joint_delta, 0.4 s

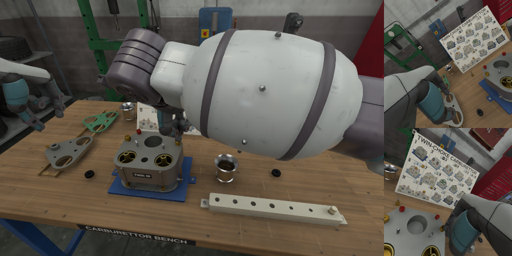R joints 131 34 -86 112 60 -98 92, 753 -48 979, 1 0 -100, 95 -32 1, 0, tips 30 55 100, 26 59 153, 8 54 93. L joints 128 65 -72 120 72 -85 52, 702 280 1044, 0 1 -100, -100 2 0, 23, tips 21 -28 154, 23 -88 155, 8 -54 93. Torso joints 302. Camera 385 -147 1284, 80 14 -59, 16 -99 -1

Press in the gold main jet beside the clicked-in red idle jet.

R491500496498493506499500t500500500i500501501m500500500 L500498499497500500499501t500500500i500500500m500500500
